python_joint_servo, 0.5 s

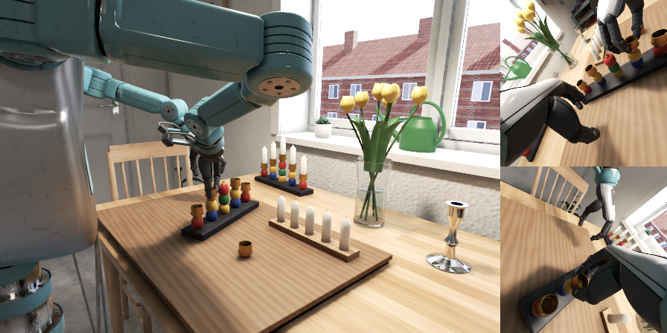R joints 91 28 -111 114 41 -47 62, 431 -12 125, -1 0 -100, 69 72 -1, 22, tips 14 28 124, 24 65 125, 6 66 125. L joints 83 48 -98 98 75 -37 5, 519 160 124, 0 0 -100, -64 76 0, 52, tips 15 -13 124, 24 -80 126, 6 -80 125. Torso joints 303. Base. Camera 19 -706 374, 60 77 -23, 79 -62 0
right.servo_j([1.585, 0.485, -1.937, 1.986, 0.711, -0.828, 1.077])
right.gripper.move(0.022)
right.move_thumb(0.014, 0.028, 0.124)
right.move_index(0.024, 0.065, 0.125)
right.move_middle(0.006, 0.066, 0.125)
left.servo_j([1.452, 0.836, -1.706, 1.717, 1.302, -0.637, 0.085])
left.gripper.move(0.052)
left.move_thumb(0.015, -0.013, 0.124)
left.move_index(0.024, -0.080, 0.126)
left.move_middle(0.006, -0.080, 0.125)
torso.move(0.303)
base.move(0.000, 0.000, 0.000)

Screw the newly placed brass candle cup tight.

right.servo_j([1.377, 0.213, -1.743, 1.908, 0.602, -1.724, 1.984])
right.gripper.move(0.006)
right.move_thumb(0.018, 0.043, 0.120)
right.move_index(0.023, 0.057, 0.123)
right.move_middle(0.006, 0.058, 0.122)
left.servo_j([1.452, 0.836, -1.706, 1.716, 1.304, -0.637, 0.083])
left.move_index(0.024, -0.081, 0.125)
left.move_middle(0.007, -0.080, 0.125)
